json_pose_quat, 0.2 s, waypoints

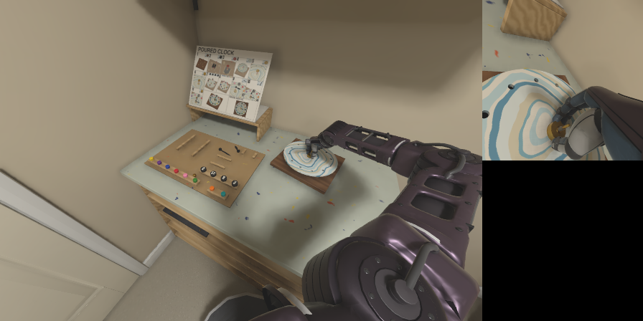R 392 -603 58, -1 -1 -100, 77 -64 0, 16, tips 7 24 104, 21 51 105, 10 54 106, -8 36 47, -18 35 43. Base. Head -34 44. Camera 119 -50 530, 60 -40 -69, -56 -83 0
{"arm": {"position": [0.392, -0.603, 0.058], "rotation": [0.001, 0.905, 0.425, -0.004], "gripper": 0.016, "thumb": [0.007, 0.024, 0.104], "index": [0.021, 0.051, 0.105], "middle": [0.010, 0.054, 0.106], "ring": [-0.008, 0.036, 0.047], "little": [-0.018, 0.035, 0.043]}, "base": [0.000, 0.000, 0.000], "head": [-0.591, 0.760]}

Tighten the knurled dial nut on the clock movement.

{"arm": {"position": [0.393, -0.602, 0.059], "rotation": [0.000, 0.915, 0.404, -0.003], "gripper": 0.002, "thumb": [0.022, 0.054, 0.090], "index": [0.018, 0.038, 0.099], "middle": [0.005, 0.036, 0.097], "little": [-0.017, 0.033, 0.044]}, "head": [-0.586, 0.759]}
